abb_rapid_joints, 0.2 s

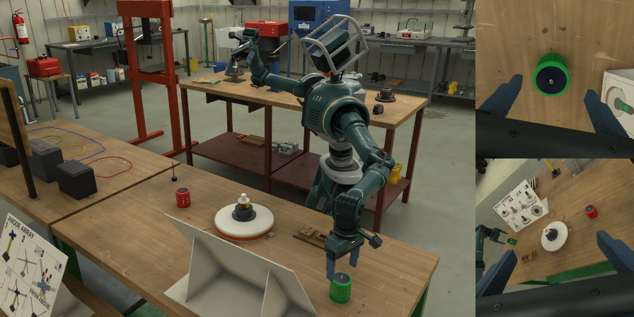R joints 95 44 -39 103 -75 84 35, 433 -114 1414, 39 75 -54, 65 -64 -41, 110. L joints -11 80 26 46 -107 93 71, 248 770 1006, 1 0 -100, 87 48 1, 85. Torso joints 478. Base. Camera 625 1626 1765, -9 -91 -41, -99 11 -3
T_ROB_R: MoveAbsJ [94.9,44.3,-38.7,103.3,-74.7,84.4,35.0], vmax, fine, tool0;
T_ROB_R: g_MoveTo 110.0;
T_ROB_L: MoveAbsJ [-11.2,79.8,25.6,46.1,-106.8,92.8,71.3], vmax, fine, tool0;
T_ROB_L: g_MoveTo 85.4;
Set_torso [478.0];
Set_base [0.0,0.0,0.0];

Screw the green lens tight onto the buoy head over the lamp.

T_ROB_L: MoveAbsJ [-13.1,77.2,27.2,47.4,-108.2,91.2,71.7], vmax, fine, tool0;
T_ROB_L: g_MoveTo 80.1;
Set_base [0.0,-0.1,0.0];
